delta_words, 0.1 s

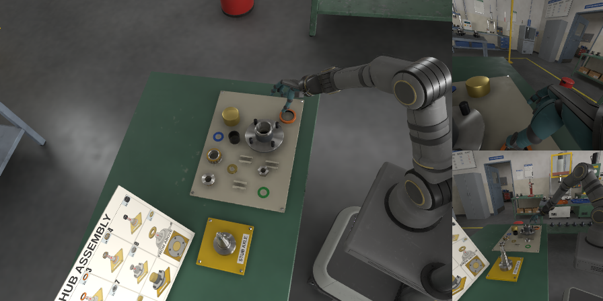R 32 1013 713, -51 83 -23, -42 0 91, 46, tips 13 0 104, 13 79 106, 5 37 62. Base. Camera 1059, -12 88 47, 99 14 0

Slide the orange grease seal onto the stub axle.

R right 25 up 16 near 8 cw 1 close 1t500500500i500500499m500500500 B500500500
